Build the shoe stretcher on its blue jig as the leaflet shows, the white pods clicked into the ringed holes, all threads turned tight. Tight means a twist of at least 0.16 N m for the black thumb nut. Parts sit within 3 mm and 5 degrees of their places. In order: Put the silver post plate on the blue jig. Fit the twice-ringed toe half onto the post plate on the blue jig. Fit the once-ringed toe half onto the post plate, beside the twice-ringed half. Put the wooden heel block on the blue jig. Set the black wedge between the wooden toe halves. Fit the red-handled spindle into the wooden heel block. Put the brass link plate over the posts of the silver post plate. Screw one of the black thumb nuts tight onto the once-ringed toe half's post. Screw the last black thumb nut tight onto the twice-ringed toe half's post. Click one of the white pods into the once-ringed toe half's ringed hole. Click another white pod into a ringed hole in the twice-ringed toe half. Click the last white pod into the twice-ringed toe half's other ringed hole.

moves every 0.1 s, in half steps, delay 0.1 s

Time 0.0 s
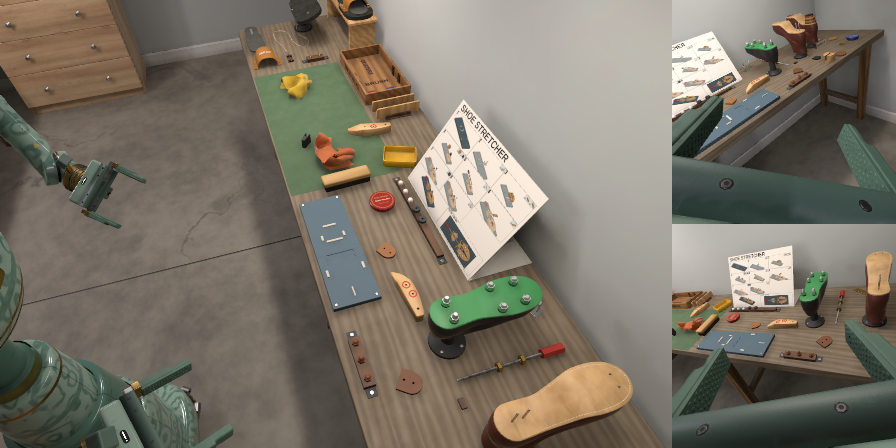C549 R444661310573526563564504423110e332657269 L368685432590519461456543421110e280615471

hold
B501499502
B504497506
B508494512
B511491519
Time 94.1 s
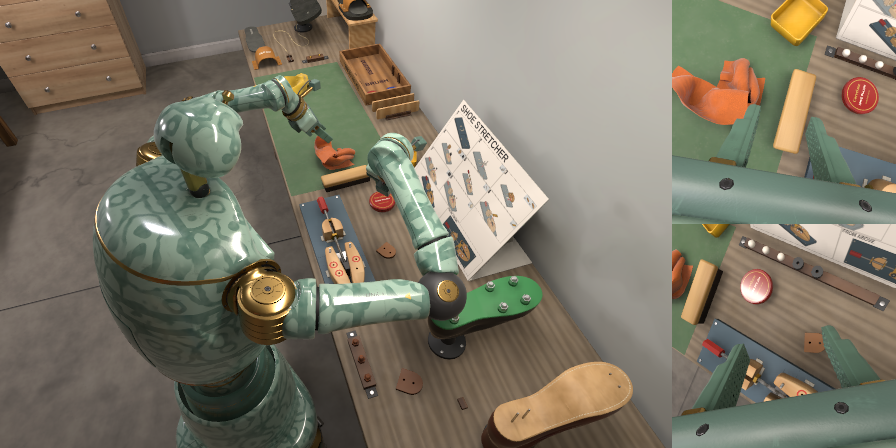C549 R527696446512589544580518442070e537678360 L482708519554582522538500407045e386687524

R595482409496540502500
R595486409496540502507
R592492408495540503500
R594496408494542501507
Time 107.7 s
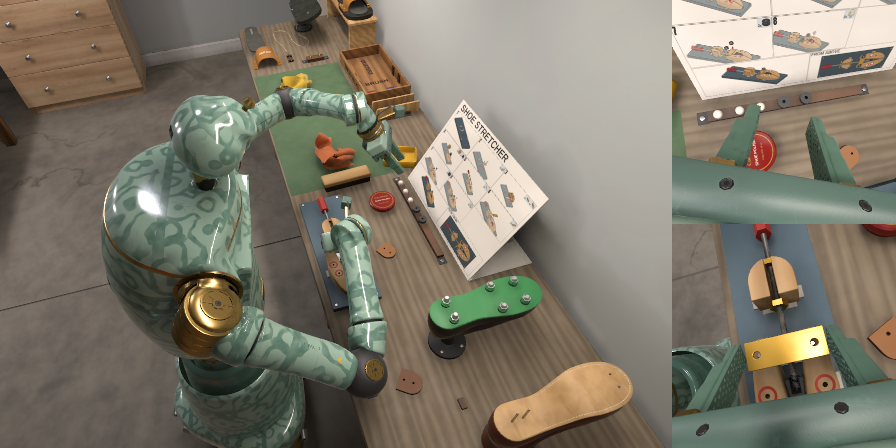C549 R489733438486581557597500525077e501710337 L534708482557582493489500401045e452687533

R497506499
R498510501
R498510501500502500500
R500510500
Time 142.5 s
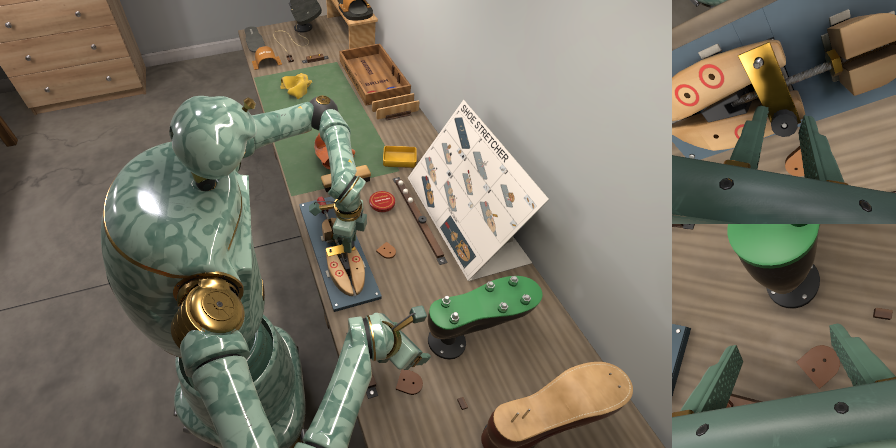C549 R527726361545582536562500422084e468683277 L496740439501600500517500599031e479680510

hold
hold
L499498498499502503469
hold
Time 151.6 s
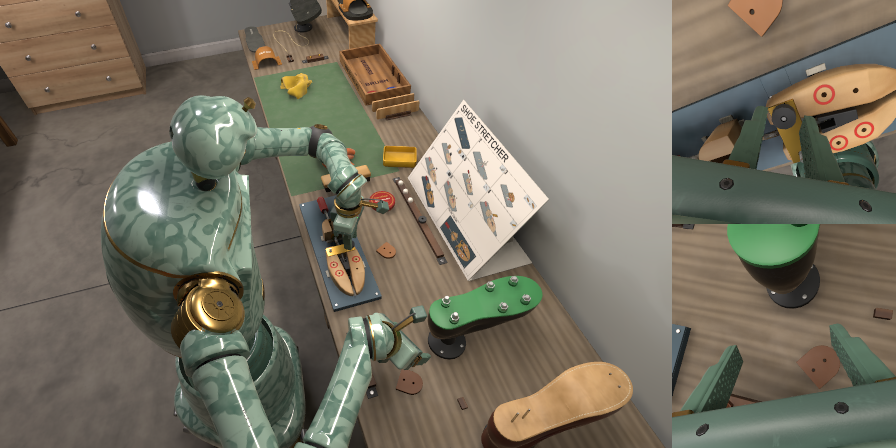C549 R527726361545582536562500422084e468683277 L497733439501600500471500404032e477698506

L521432509494452489500e511438517
L531448515492430489500e501454520
L537462519489422488500e497464520
L543470521488422486504e494470519
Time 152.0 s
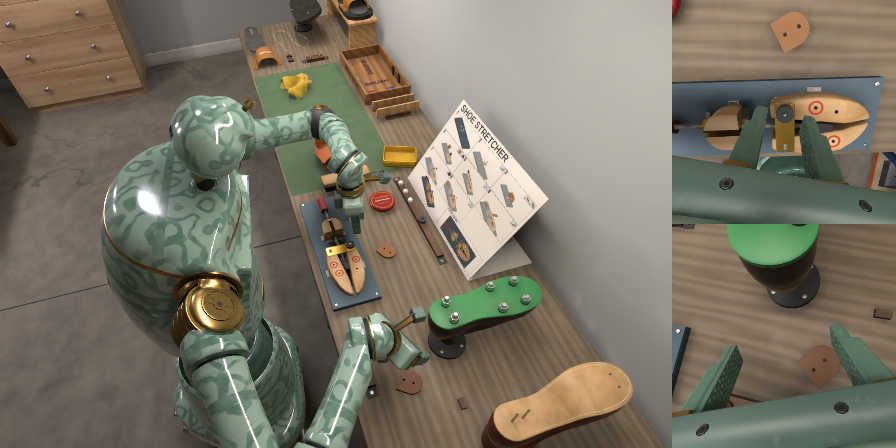C549 R527726361545582536562500422084e468683277 L503721442510599497518496402032e478686510

L548478522487422489500e491478518
L552486525486420491504e491484514
L556496529485420492500
L562502533486420494503
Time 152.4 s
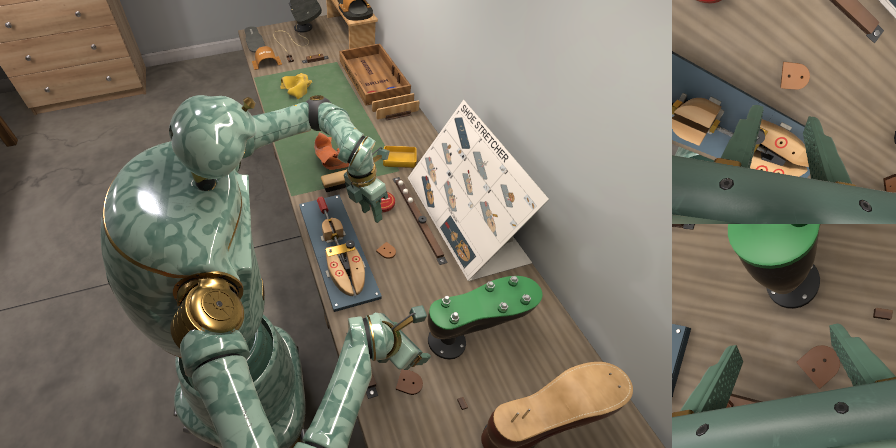C549 R527726361545582536562500422084e468683277 L513718447518598497564486425040e477683513

L569512536487420500500
L572522539486420503503
L571530540486422507500
L569538541488422511500e512514480
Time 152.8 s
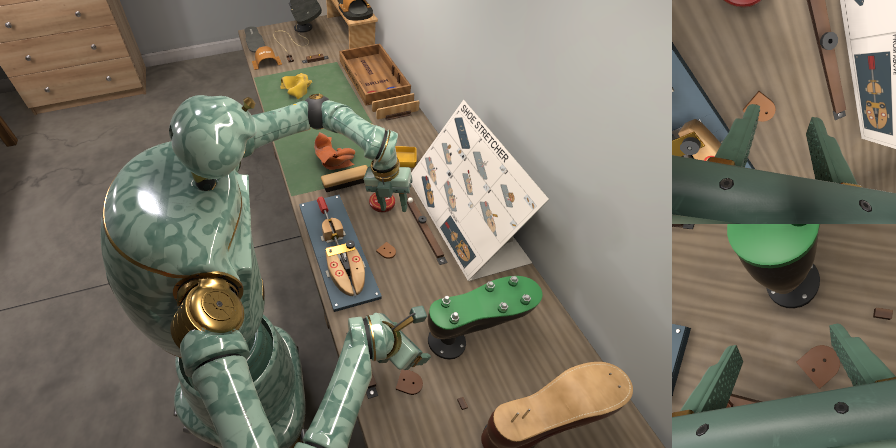C549 R527726361545582536562500422084e468683277 L530723456517599498597483485046e477682513

L566544540490422512500
L563548537492422515500
L557552535495426516500
L551554532497432515500
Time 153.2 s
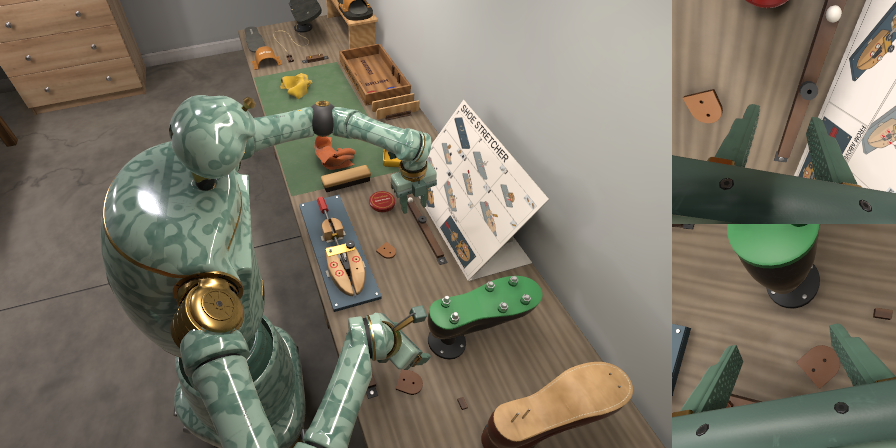C549 R527726361545582536562500422084e468683277 L543732464507600499593494537046e480684508

L534548522498452510500
L519534510500474504500
L506516503
L500504500
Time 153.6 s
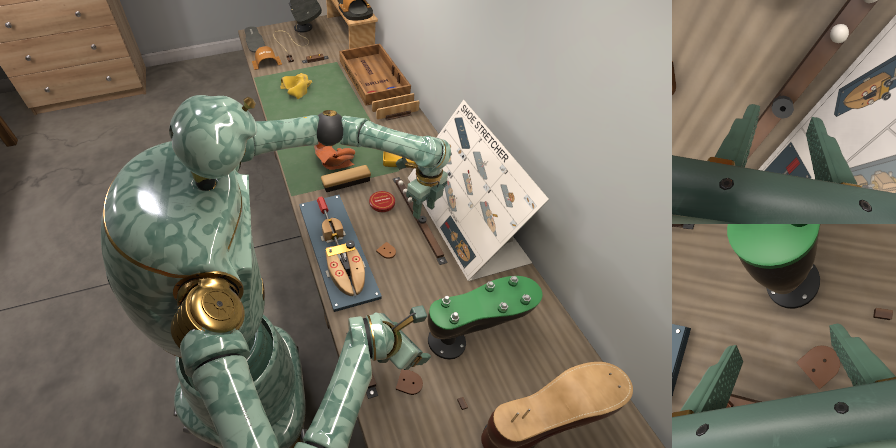C549 R527726361545582536562500422084e468683277 L550741468500600500577500563046e484686500

hold
L500500500500500500500
hold
hold
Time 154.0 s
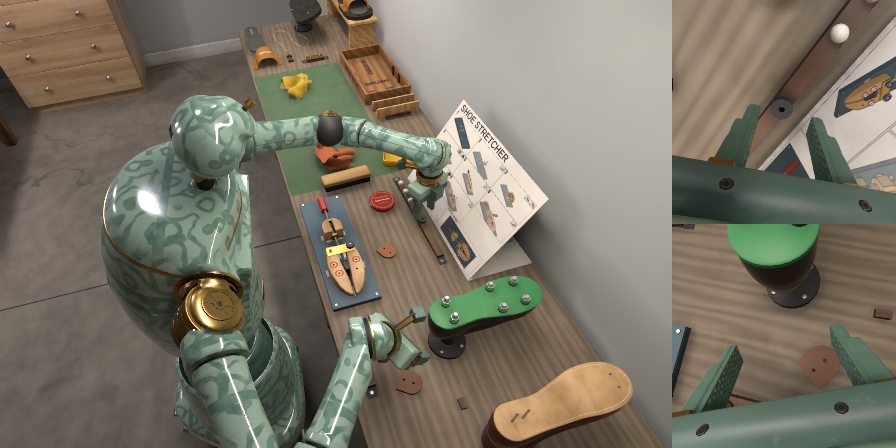C549 R527726361545582536562500422084e468683277 L550741468500600500577500564046e484687499

L496514497500502500494
L495528496500504500493
L498536496
L499534498
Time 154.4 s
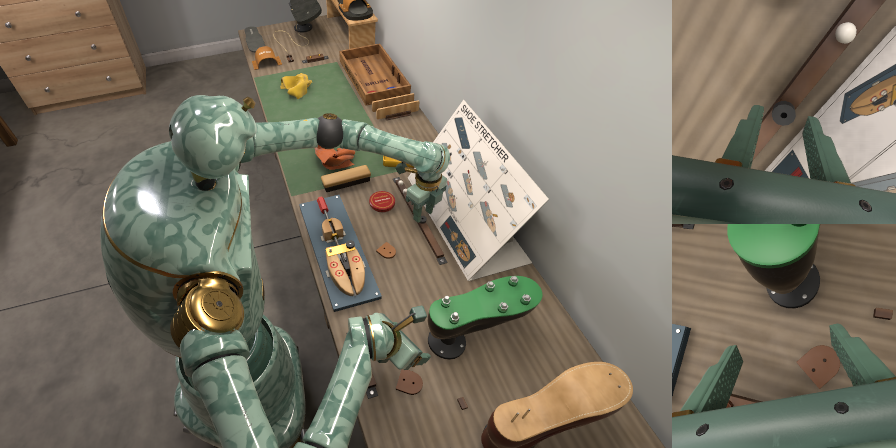C549 R527726361545582536562500422084e468683277 L549746467500600500578500562039e484688499

L499520498
hold
hold
L498498501500500500461
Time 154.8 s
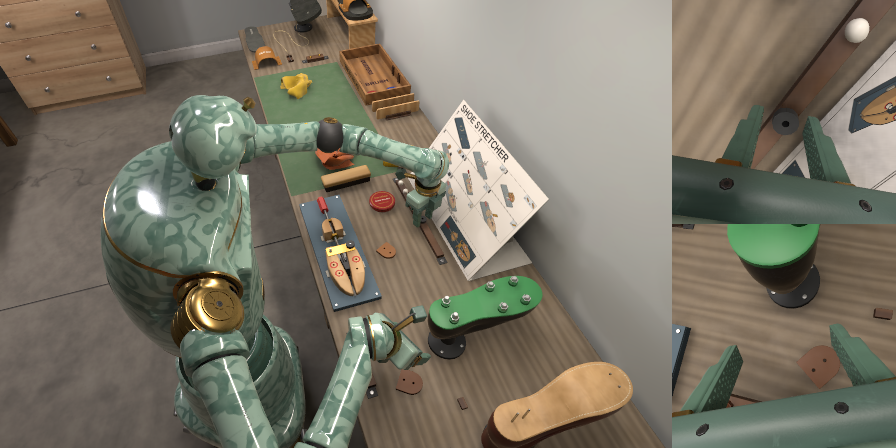C549 R527726361545582536562500422084e468683277 L549749467500600500578500562039e484691498

hold
hold
hold
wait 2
L500486500
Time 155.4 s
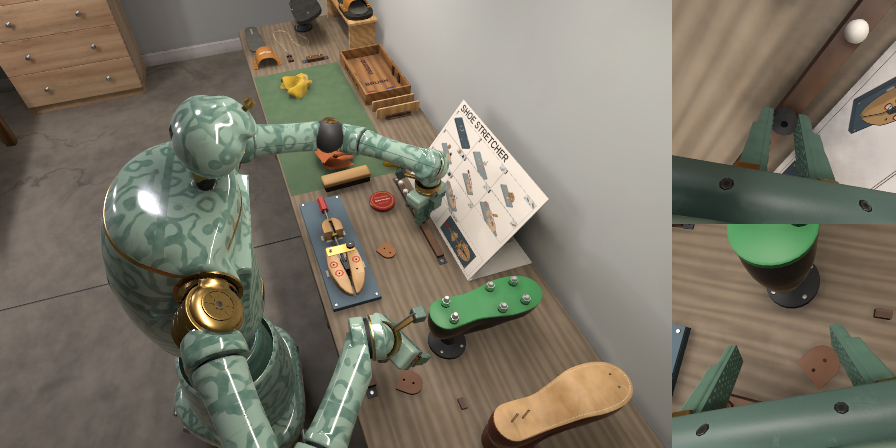C549 R527726361545582536562500422084e468683277 L549749467500600500578500562021e484691498

L498468501
L494448497
L484436491499500498500
L459432479499498494500
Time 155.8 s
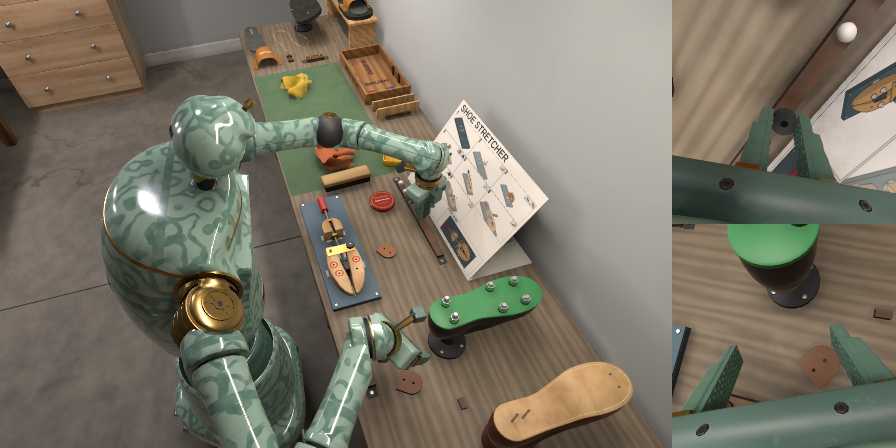C549 R527726361545582536562500422084e468683277 L549741466500600500578500562021e484688499

L431438464500498491500
L412446454498498492500
L404452451498498492500
L399460449496500493500
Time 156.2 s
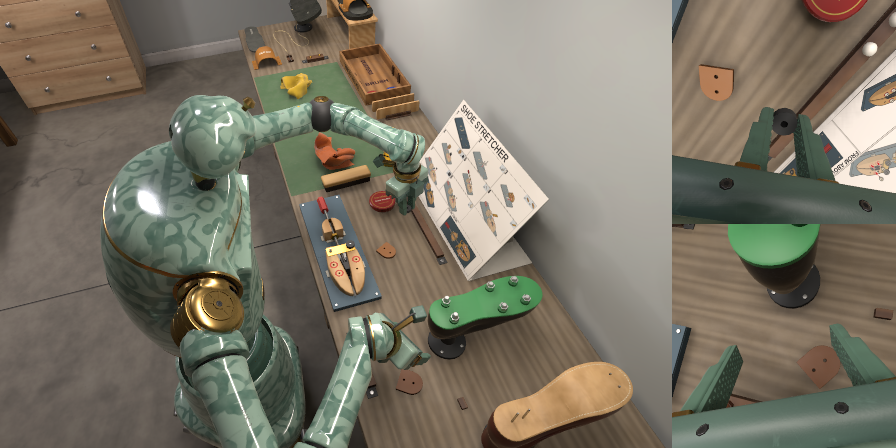C549 R527726361545582536562500422084e468683277 L534728459508600499577494563021e479681509

L394466450498502496500
L392478451498504501500
L390490450498504505500
L387504449501502511500e511486490
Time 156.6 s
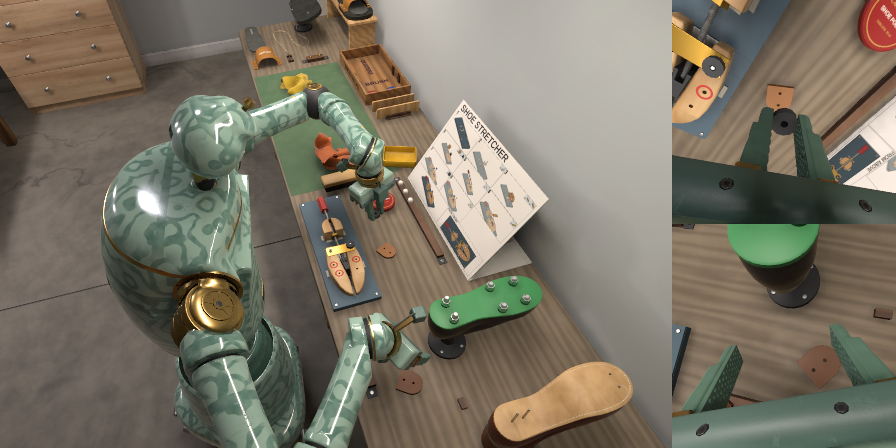C549 R527726360545582536562500422084e468683277 L511722448511599498578492562021e476675515

L390516450502500512500
L400526456502500512500
L414530462502500512500
L440530473500498509500
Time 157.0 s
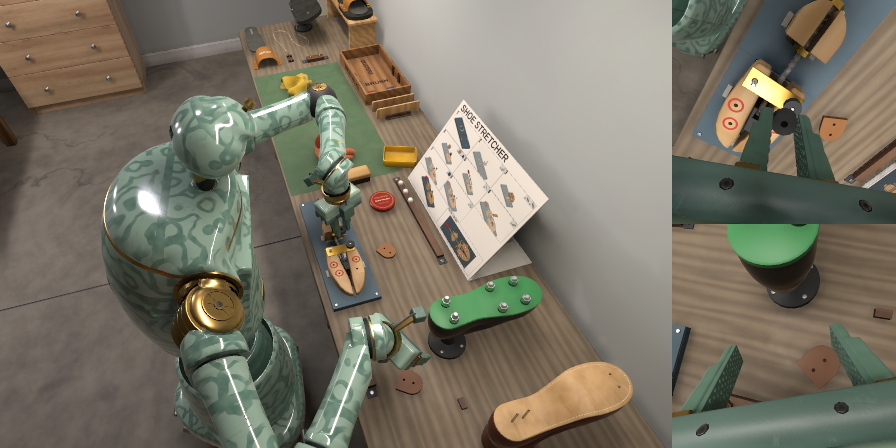C549 R527726361545582536562500422084e468683277 L487726437503600500579498562021e480673509

L469526485
L487514493499500503500
hold
hold
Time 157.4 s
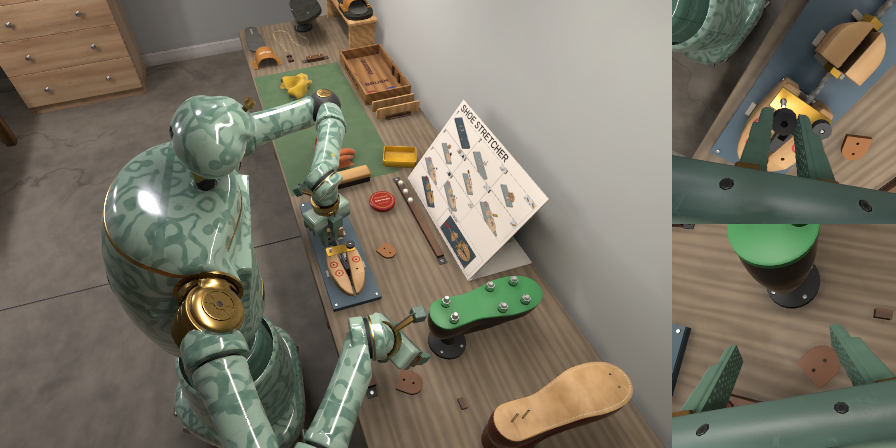C549 R527726361545582536562500422084e468683277 L483730435500600500578500562021e481675508

L500500500
L500504500
L501508497
L501510497
L501510497
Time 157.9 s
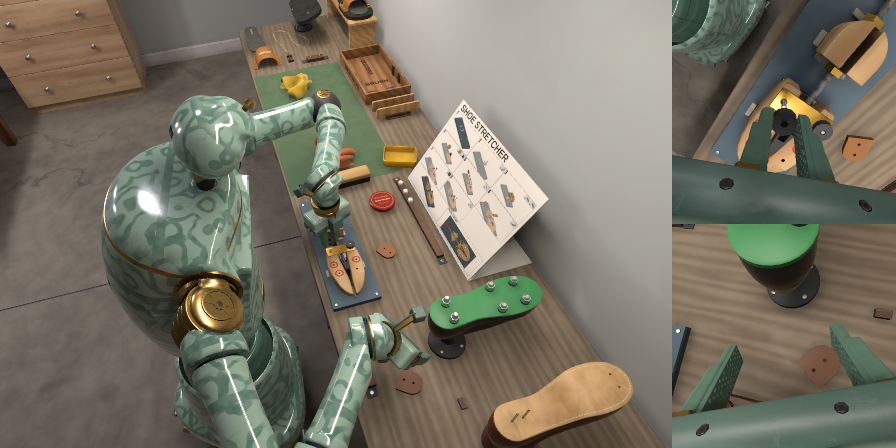C549 R527726361545582536562500422084e468683277 L483731435500600500578500562021e481676507

L500510500
L498510501
L498510501e498518501
L497510499
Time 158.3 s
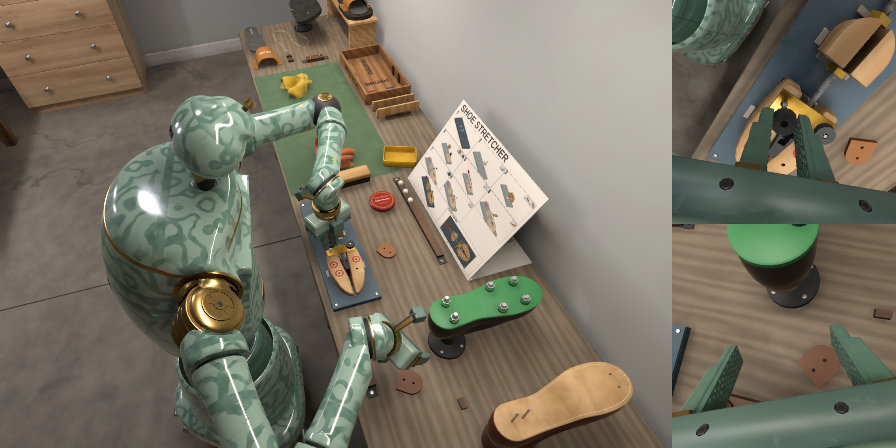C549 R527726361545582536562500422084e468683277 L483733434500600500578500562021e481678507

L500510500
L500510500
L500510500
L498510501
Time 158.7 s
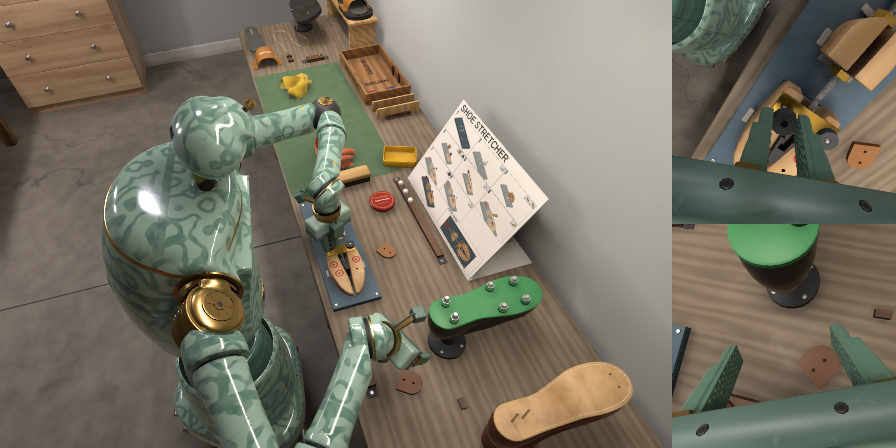C549 R527726361545582536562500422084e468683277 L483736434500600500578500562021e481681507

L500500500
hold
hold
hold
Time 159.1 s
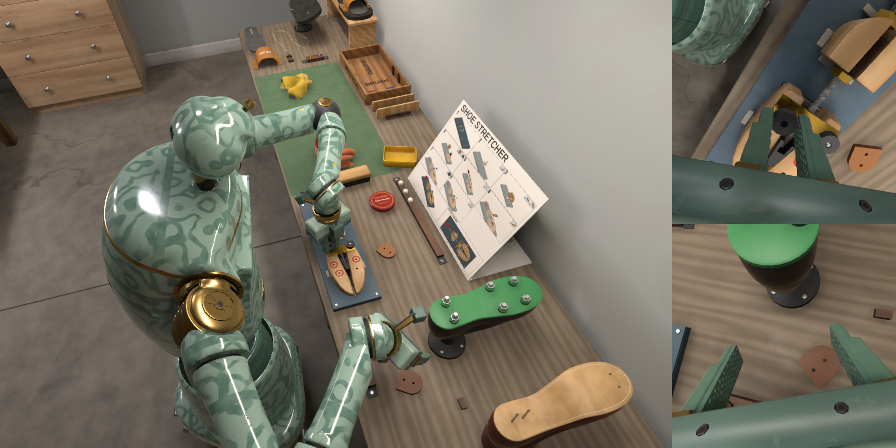C549 R527726361545582536562500422084e468683277 L483737435500600500578500562021e481681507

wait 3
L499496498499500498500
L499496498498500496500
L500498500
L498506501
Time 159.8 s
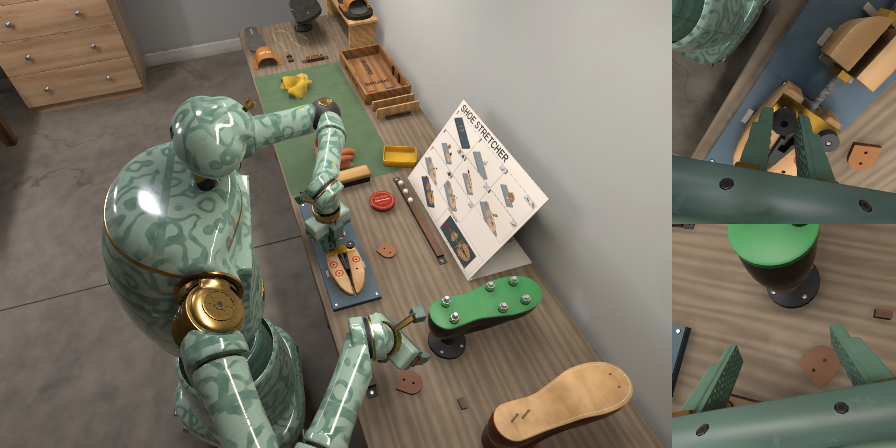C549 R527726361545582536562500422084e468683277 L483736434501600499578499562021e481681507

L498510501
L500498500
hold
hold
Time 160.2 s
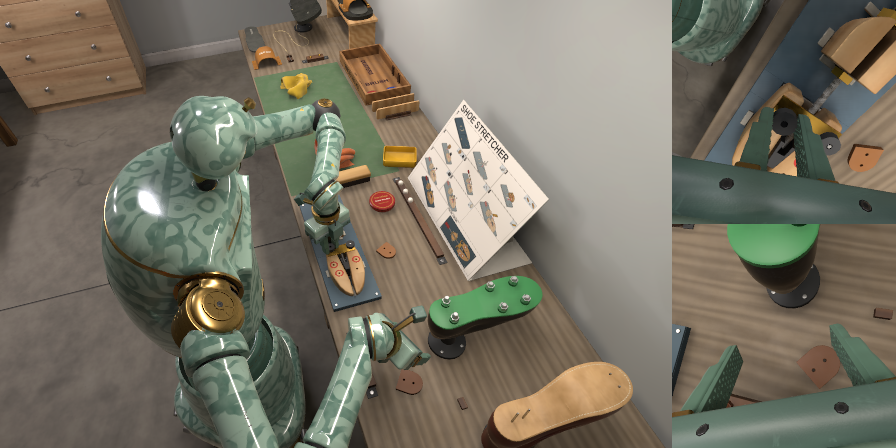C549 R527726361545582536562500422084e468683277 L483737435502600499578499562021e481682508

hold
hold
hold
L500498500499500498500
L500496500496500497500
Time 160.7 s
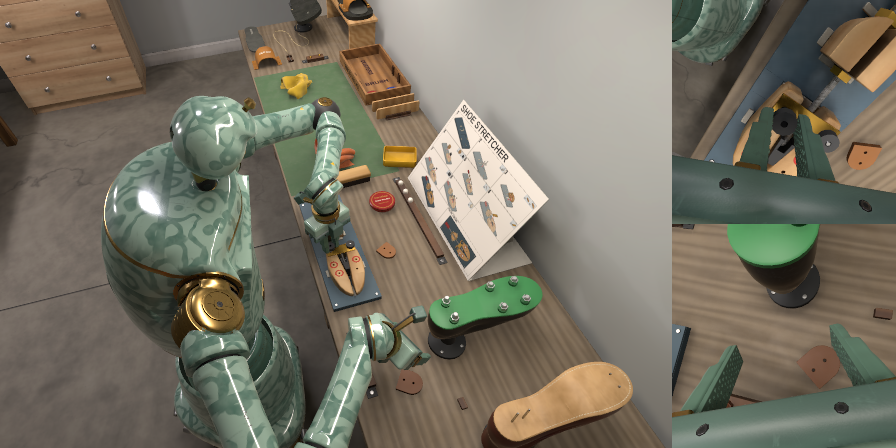C549 R527726361545582536562500422084e468683277 L483737435502600499578499562021e481681508

L499498503495500496500
L499504503
L498508501
L500500500
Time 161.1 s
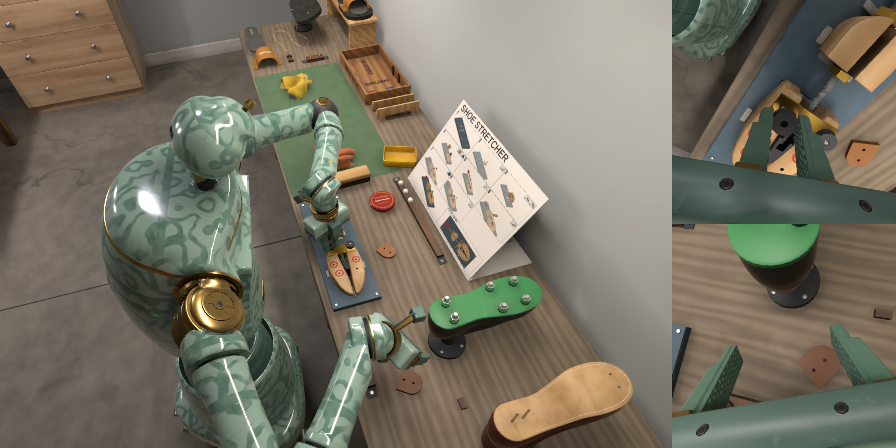C549 R527726361545582536562500422084e468683277 L483736435504600497578499562021e479682509

hold
hold
L497500499
hold
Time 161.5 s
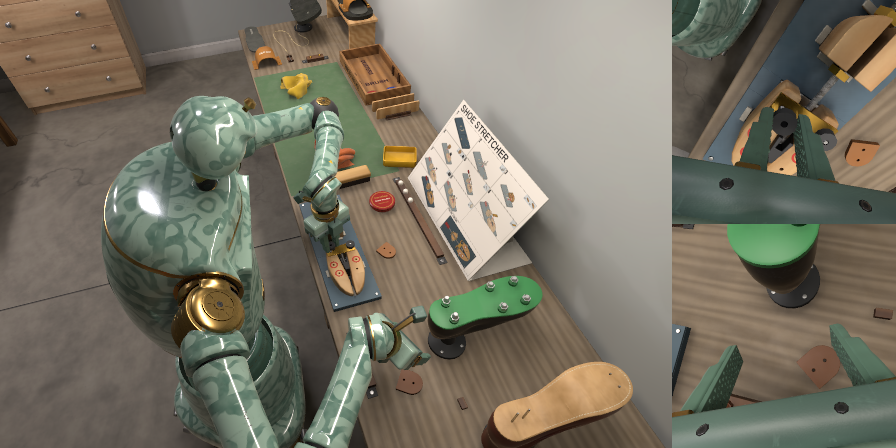C549 R527726361545582536562500422084e468683277 L483736435504600497578499562021e480682509

hold
hold
L496498500501500502500
L493498499504500503500
L496502497504500503500
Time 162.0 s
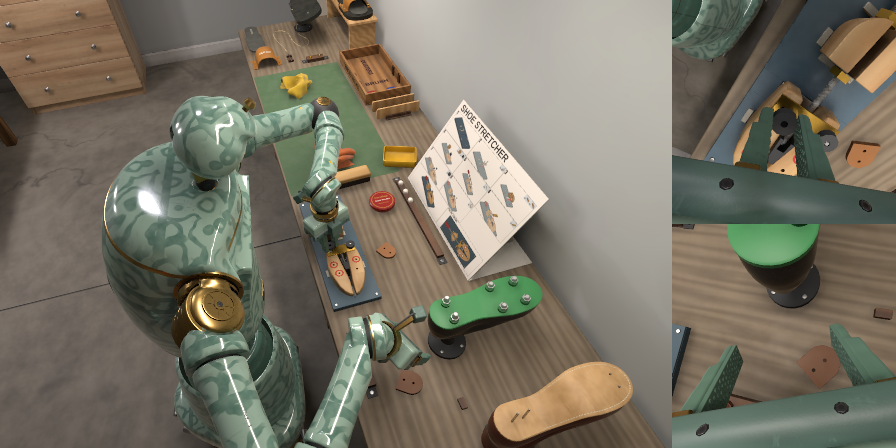C549 R527726361545582536562500422084e468683277 L483736435503600497578499562021e480682509

L499506498
L500500500
hold
hold
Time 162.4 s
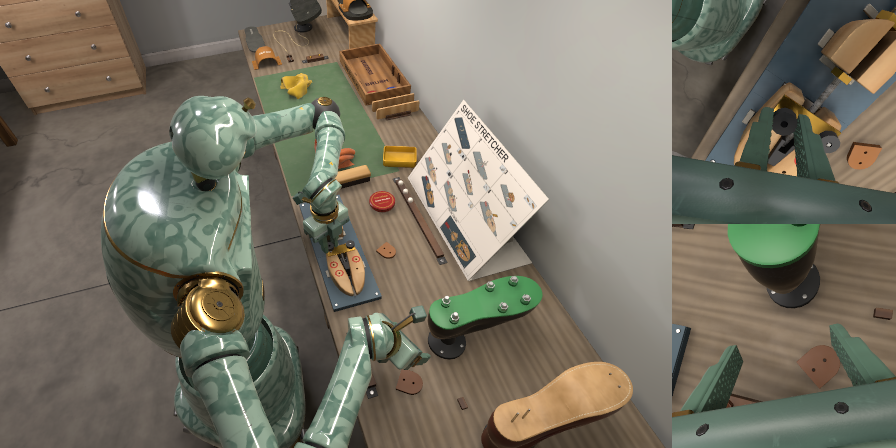C549 R527726361545582536562500422084e468683277 L483737435502600499578499562021e481681508

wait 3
L497498499
L501498497
L503496494501500502500
L503500494
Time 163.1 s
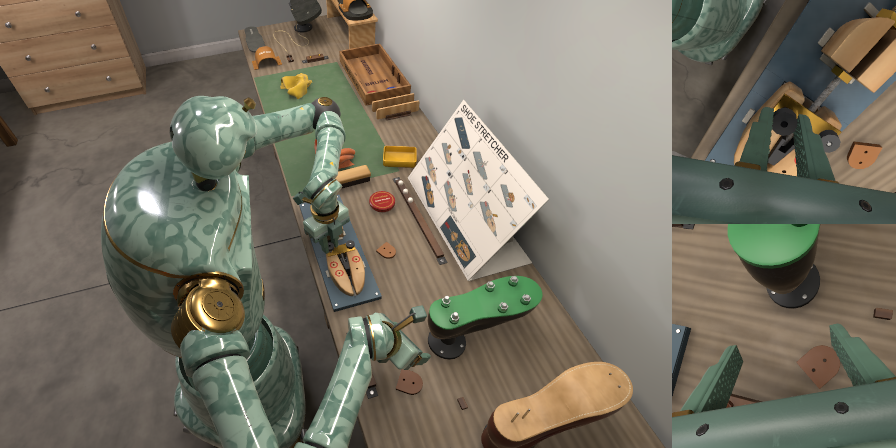C549 R527726361545582536562500422084e468683277 L483736434502600499578499562021e481681508

L503506496
L500510500
L500498500
hold
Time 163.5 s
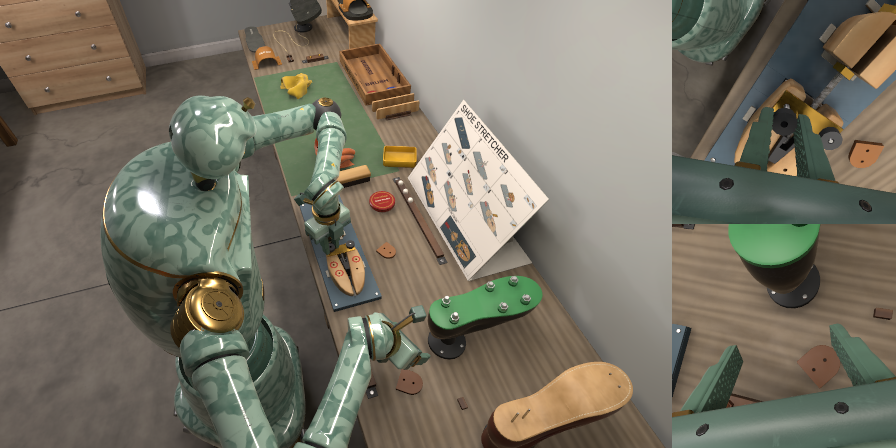C549 R527726361545582536562500422084e468683277 L483737433502600499578499562021e481681507

hold
L498500501
hold
hold
L498498501
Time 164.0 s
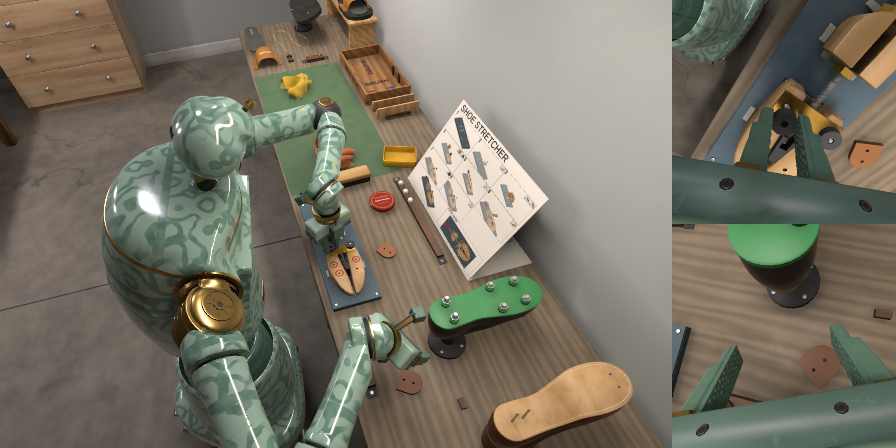C549 R527726361545582536562500422084e468683277 L483737434502600499578499562021e481681507

L498498505498500496500
L496498509497500495500
L497502506
L498506501499500498500
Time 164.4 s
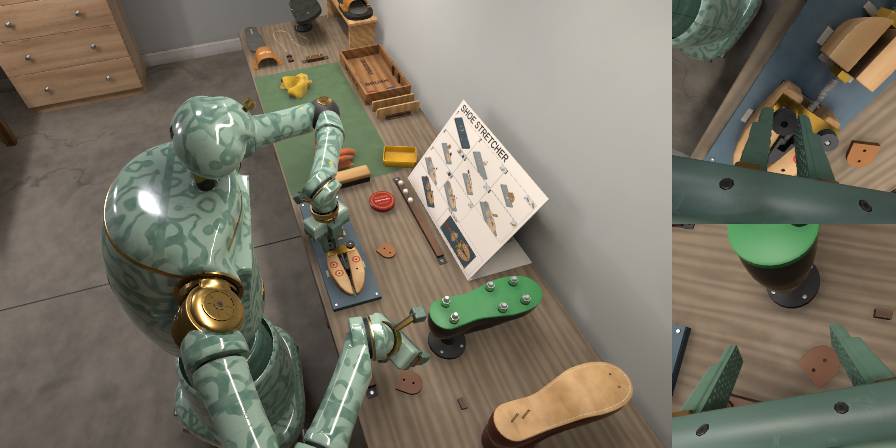C549 R527726361545582536562500422084e468683277 L483736435504600498578498562021e480681508

L500510500
L498510501
L498510501
L498510501
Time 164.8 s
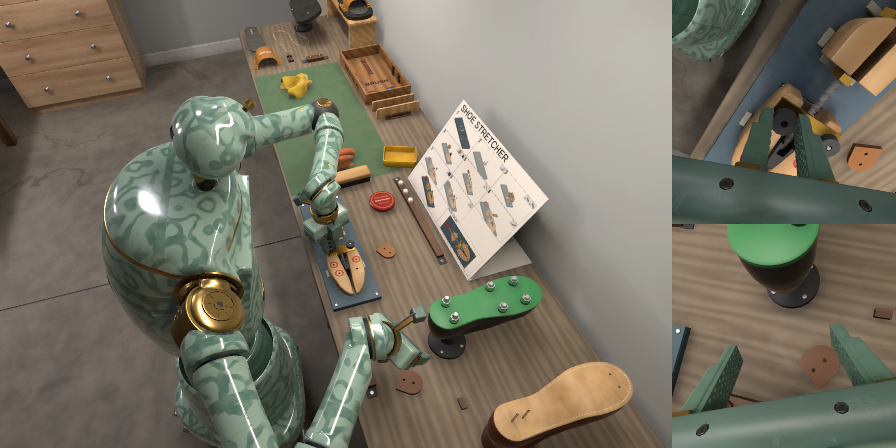C549 R527726361545582536562500422084e468683277 L483739435504600498578498562021e480683509

L500498500
hold
hold
hold
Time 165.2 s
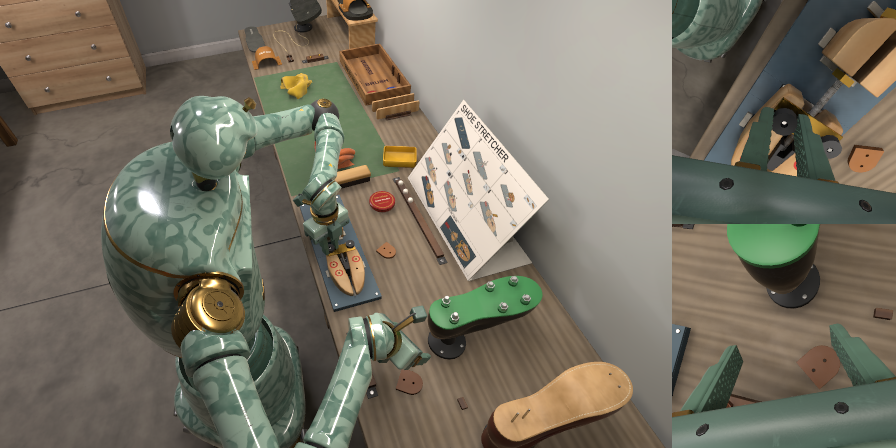C549 R527726361545582536562500422084e468683277 L483739435504600497578499562021e480683509

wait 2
L500500500504550503500
L500500500507600505500
L500500500506616503500e500528491
L500500500504618500500
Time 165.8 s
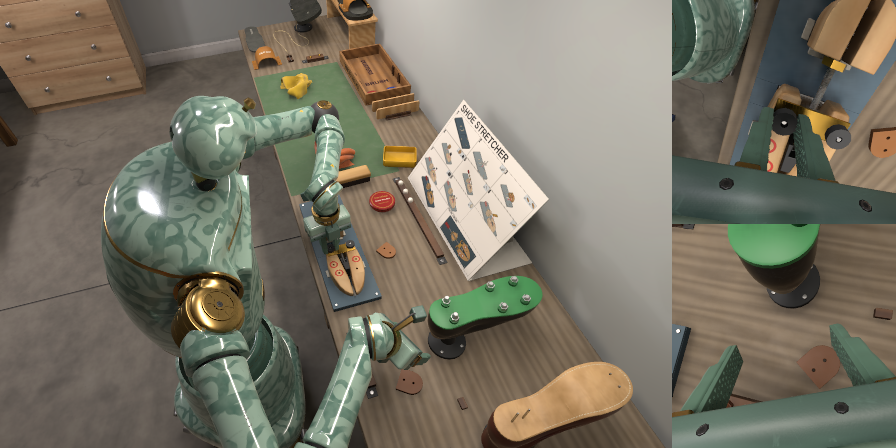C549 R527726361545582536562500422084e468683277 L483739435501600499595500530021e480684508

L500500500502618499500
L500500500502618499500e491536496
L500500500501620497500
L500500500502618499500
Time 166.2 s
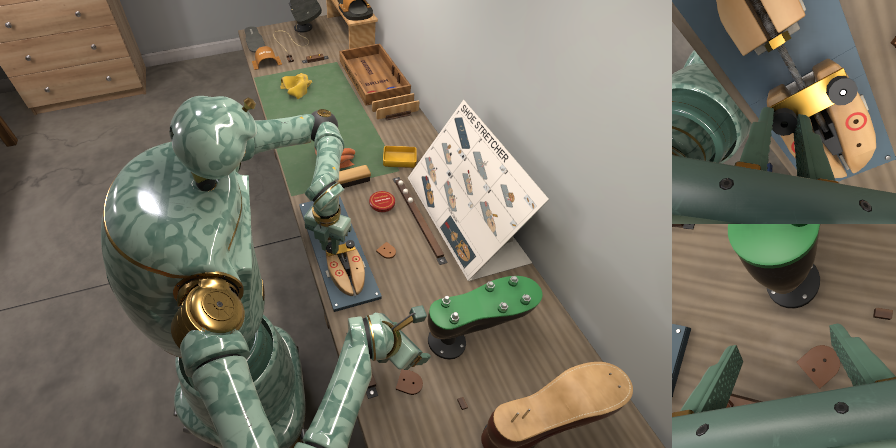C549 R527726360545582536562500422084e468683277 L483739435500600499576499435021e478694507

L500500500502618499500e492536493
L500500500501618497500
L500500500502618499500e490538489
L500500500504618498500
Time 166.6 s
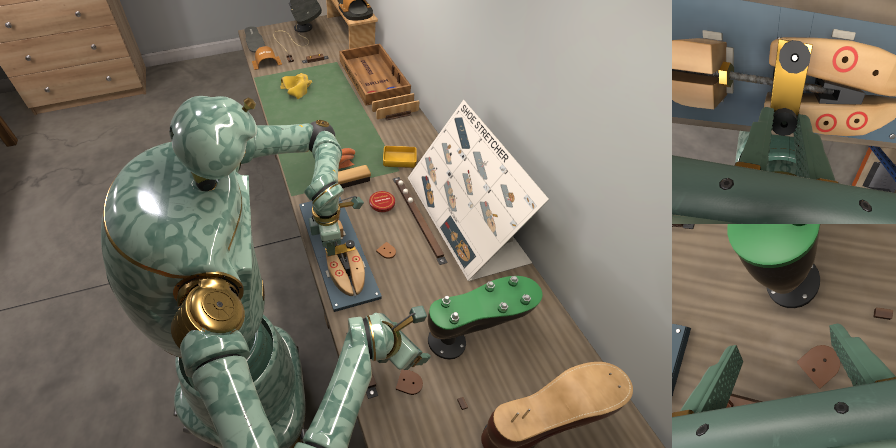C549 R527726361545582536562500422084e468683277 L482739435500600499497499400021e476702505

L500500500504618498500
L500500500502610499500e495512496
L500500500502568499500
L500500500502524499510
